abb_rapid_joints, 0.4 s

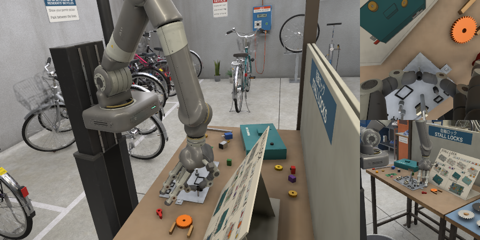R joints 11 36 -2 128 -9 21 117, 444 -105 37, -4 -4 -100, -67 -74 5, 9, tips 0 -19 157, 30 115 165, 0 14 160, -30 114 165. Torso joints 852. Base. Camera 785 -759 599, -47 80 -38, 88 47 -10
MoveAbsJ [11.4,35.6,-2.3,128.2,-9.4,20.7,117.4], vmax, fine, tool0;
g_MoveTo 9.1;
Set_thumb [0.0,-18.8,157.4];
Set_index [30.3,115.0,165.2];
Set_middle [0.0,13.6,159.9];
Set_ring [-30.3,114.4,165.5];
Set_torso [851.9];
Set_base [0.0,0.0,0.0];

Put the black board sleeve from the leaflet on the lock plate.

MoveAbsJ [11.4,36.2,-2.3,128.1,-9.1,20.0,117.6], vmax, fine, tool0;
g_MoveTo 0.0;
Set_thumb [0.0,-16.4,156.5];
Set_index [30.3,116.6,164.1];
Set_middle [0.0,10.2,158.3];
Set_ring [-30.3,114.9,165.1];
